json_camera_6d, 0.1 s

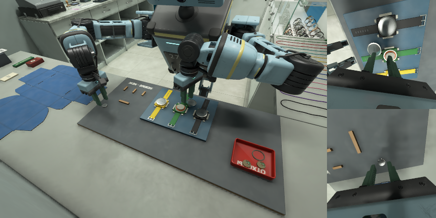R -278 -41 683, 6 70 71, -44 66 -61, 32. L 98 -48 623, 6 70 71, -75 50 -43, 32. Base. Camera 493, -5 -70 -71
{"right": {"position": [-0.278, -0.041, 0.683], "rotation": [0.894, 0.280, -0.350, -0.444, 0.660, -0.606], "gripper": 0.032}, "left": {"position": [0.098, -0.048, 0.623], "rotation": [0.661, 0.510, -0.551, -0.748, 0.502, -0.434], "gripper": 0.032}, "base": [0.000, 0.000, 0.000]}

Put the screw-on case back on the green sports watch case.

{"right": {"position": [-0.278, -0.041, 0.683], "rotation": [0.894, 0.280, -0.350, -0.444, 0.660, -0.606], "gripper": 0.032}, "left": {"position": [0.115, -0.050, 0.635], "rotation": [0.550, 0.574, -0.606, -0.833, 0.426, -0.353], "gripper": 0.056}, "base": [0.000, 0.000, 0.000]}
